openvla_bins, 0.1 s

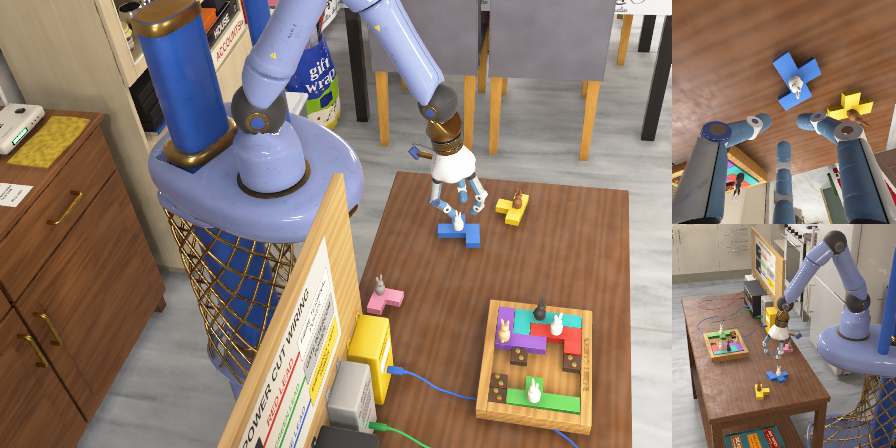R 258 -38 1493, 28 74 62, 90 -43 10, 34, tips 0 -25 147, 22 13 146, -22 12 146. Base. Camera 1122, -11 -73 -68

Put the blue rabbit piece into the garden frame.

127 126 137 129 121 134 62 128 128 128 128 128 128 128 128 128 128 128 128
